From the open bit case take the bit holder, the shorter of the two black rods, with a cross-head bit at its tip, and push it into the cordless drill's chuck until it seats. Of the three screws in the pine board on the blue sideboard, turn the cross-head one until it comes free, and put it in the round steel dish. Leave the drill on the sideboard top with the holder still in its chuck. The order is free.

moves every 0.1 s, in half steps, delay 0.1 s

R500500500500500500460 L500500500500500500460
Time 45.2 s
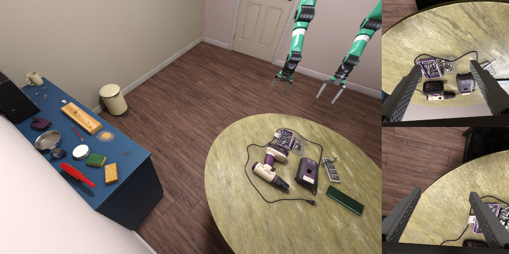C552 R652705484500600500580500440080e663601526 L719704460471588462580500440080e766613523

R495500497498496504460 L498494501501496502460
R486498488496490508460 L498486504503492508460
R474496480491482515460 L495474509507484512460
R462494472489474522460 L494464512509476518473
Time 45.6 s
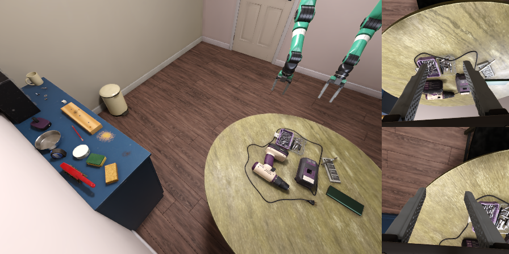C552 R650705483498600499582501442056e664601526 L719703460470587462582502442050e766613523

R457494465487470526462 L491454515512470521500
R455490459487466528500 L492448519513468526500
R458488457485466530500 L489442519513468526500
R458484457485464530500 L489440522516468526500
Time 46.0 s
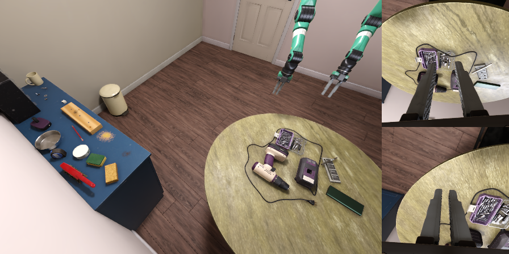C552 R643704477485598490590510457010e664602527 L718696463466586462589516457030e769612528

R462482456485464530500 L487438523516470526500
R465478453487464528500 L489436524517470528500
R471476454487464528500 L489434524517472528500
R474474454487464528500 L488430527518472526500
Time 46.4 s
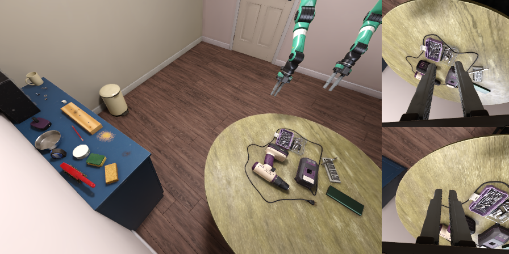C552 R637701470472593477594522475010e665603528 L716685467460584463591533475030e774609533

R477472452487464528500 L487426528518472526500
R480470452488464530500 L488424530518472526500
R485468453490464529500 L488424530520474528500
R489468455490464529500 L489424532520476528500
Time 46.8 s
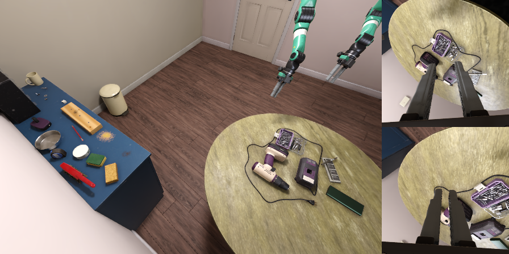C552 R633696462463586464593536493010e667604530 L714673471453581465588548495030e778605538

R494466454490464529500 L490432529519478523500
R498464453490462529500 L493444523515482519500
R501464453490462529500 L494462515510490513500
R504462453490462529500 L496480508
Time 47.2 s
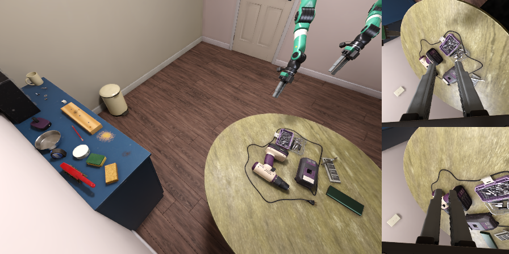C552 R632691454459577451585551509010e668605531 L713662476447578466580559510030e782602543

R509464457491464527500
R514462456492464529500
R518462458492462529500 L500500500500500500500
R520462461492462529500
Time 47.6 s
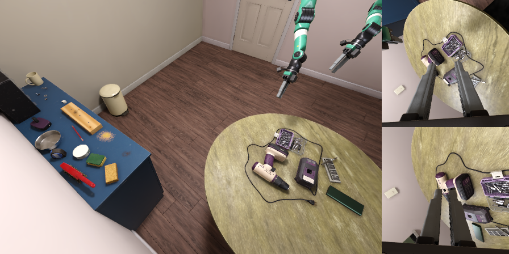C552 R634684447459568439572565523010e669606533 L712660476446577467579560512030e782601544

R524464463492462529500
R528464465492464529500
R531466465492464529500
R533466468494462528500
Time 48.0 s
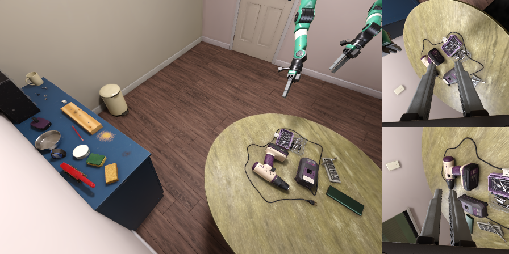C552 R638678441463558428554577534010e670607534 L712660476446577467579560512030e782601544

R538466470495462529500
R540468473495462529500
R541470475495464529500
R544472478495464529500
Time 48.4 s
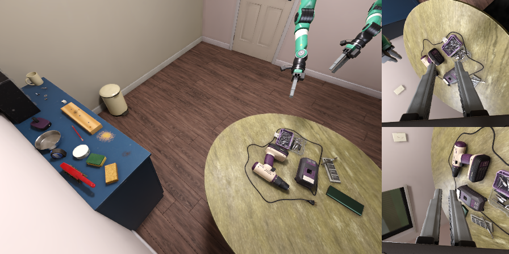C552 R644673436470550419532585541010e670608536 L712660476446577467579560512030e782601544

R548474480495464529500
R550476483495462529500
R552478484495462529500
R551480487495462529500
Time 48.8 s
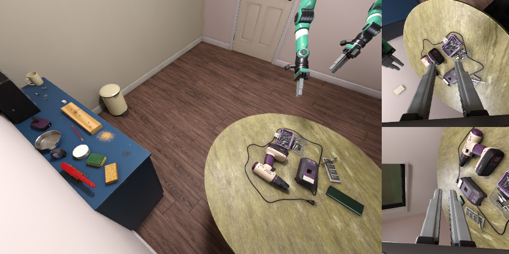C552 R652669432480544412508590543010e671608538 L712660476446577467579560512030e782601544

R554482490497464531500
R553484493497464531500
R554486498497464531500
R556490499498464530500
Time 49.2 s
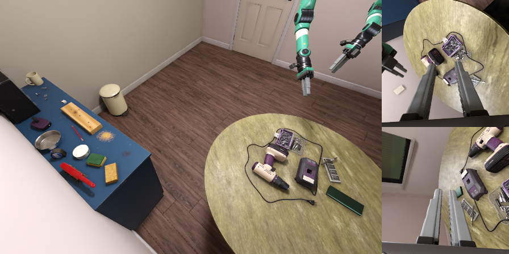C552 R661666431492540409483590540010e672609539 L712660476446577467579560512030e782601544

R557494504498464530500
R557494504498462530500
R555496508499462531500
R554500510499464531500
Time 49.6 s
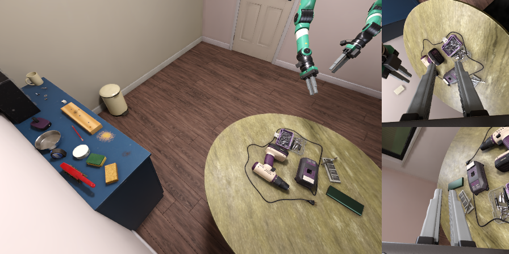C552 R670665431505538408459585533010e673610541 L712660476446577467579560512030e782601544

R554502513499464531500
R552506517501464530500
R551508519501464530500
R549510523501464530500
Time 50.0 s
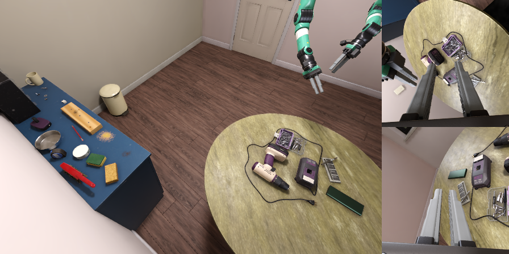C552 R679665434517540410439576522010e673610542 L712660476446577467579560512030e782601544

R547512524501464533500
R546514525501464533500
R545518528502464532500
R542520530502466532500
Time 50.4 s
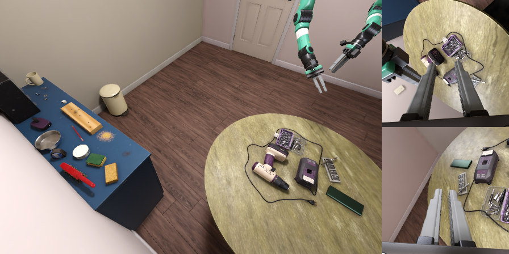C552 R687667438527544415423563508010e674611544 L712660476446577467579560512030e782601544

R537522534502466532500
R535524534502466532500
R531524536504464530500
R528526539505464532500
